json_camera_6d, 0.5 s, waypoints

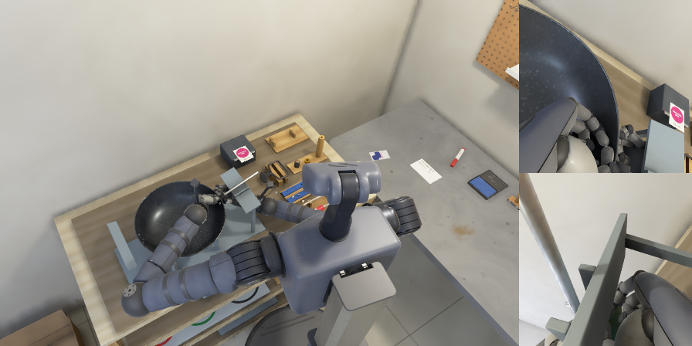R -161 86 1588, -72 15 -67, -61 -60 51, 0, tips 17 35 107, 19 53 108, 7 45 63, -10 43 56, -22 42 51. L -164 87 1585, 63 -14 76, 77 6 -63, 0, tips 19 -36 106, 19 -53 107, 6 -43 67, -10 -41 60, -21 -40 54. Base. Camera 1478, 2 -62 -78
{"right": {"position": [-0.161, 0.086, 1.588], "rotation": [0.327, -0.783, -0.529, -0.610, -0.603, 0.515], "gripper": 0.000, "thumb": [0.017, 0.035, 0.107], "index": [0.019, 0.053, 0.108], "middle": [0.007, 0.045, 0.063], "ring": [-0.010, 0.043, 0.056], "little": [-0.022, 0.042, 0.051]}, "left": {"position": [-0.164, 0.087, 1.585], "rotation": [-0.045, -0.988, -0.150, 0.773, 0.061, -0.632], "gripper": 0.000, "thumb": [0.019, -0.036, 0.106], "index": [0.019, -0.053, 0.107], "middle": [0.006, -0.043, 0.067], "ring": [-0.010, -0.041, 0.060], "little": [-0.021, -0.040, 0.054]}, "base": [0.000, 0.000, 0.000]}

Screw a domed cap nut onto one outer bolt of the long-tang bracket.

{"right": {"position": [-0.162, 0.085, 1.587], "rotation": [0.327, -0.784, -0.528, -0.609, -0.602, 0.516], "gripper": 0.000, "thumb": [0.019, 0.040, 0.105], "index": [0.020, 0.048, 0.105], "middle": [0.007, 0.045, 0.063], "ring": [-0.010, 0.043, 0.055], "little": [-0.021, 0.042, 0.052]}, "left": {"position": [-0.162, 0.089, 1.585], "rotation": [0.050, -0.970, -0.239, 0.771, 0.190, -0.607], "gripper": 0.000, "thumb": [0.018, -0.039, 0.105], "index": [0.020, -0.051, 0.106], "middle": [0.006, -0.044, 0.068], "ring": [-0.010, -0.042, 0.060], "little": [-0.021, -0.040, 0.054]}, "base": [0.000, 0.000, 0.000]}
